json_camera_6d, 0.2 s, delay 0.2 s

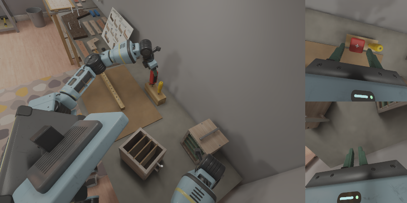R 185 358 715, -11 61 79, 94 -20 28, 14. L 1 -206 1055, 18 44 88, 51 72 -47, 66. Base. Camera 944, 11 -60 -79
{"right": {"position": [0.185, 0.358, 0.715], "rotation": [-0.326, -0.770, 0.549, 0.940, -0.198, 0.279], "gripper": 0.014}, "left": {"position": [0.001, -0.206, 1.055], "rotation": [0.837, -0.538, 0.097, 0.514, 0.716, -0.472], "gripper": 0.066}, "base": [0.000, 0.000, 0.000]}

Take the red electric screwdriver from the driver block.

{"right": {"position": [0.185, 0.358, 0.715], "rotation": [-0.326, -0.770, 0.549, 0.940, -0.198, 0.279], "gripper": 0.014}, "left": {"position": [0.010, -0.186, 1.094], "rotation": [0.840, -0.536, 0.084, 0.507, 0.720, -0.474], "gripper": 0.066}, "base": [0.000, 0.000, 0.000]}
